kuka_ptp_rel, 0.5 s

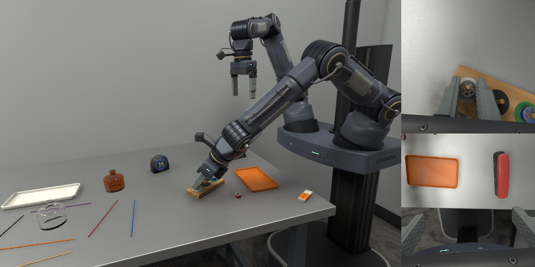R joints -29 26 3 83 -18 82 36, 442 -55 300, 0 0 -100, 0 -100 0, 110. L joints -6 63 -4 69 26 25 111, 690 53 37, 42 -45 -79, -73 -68 0, 20. Torso joints 504. Camera 937 731 410, -36 -90 -27, -92 38 -6

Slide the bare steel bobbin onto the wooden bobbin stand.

L: PTP_REL {A1 0.04, A2 0.04, A3 0.06, A4 -0.03, A5 0.02, A6 -0.04, A7 -0.04}
L: GRIP(31.7)
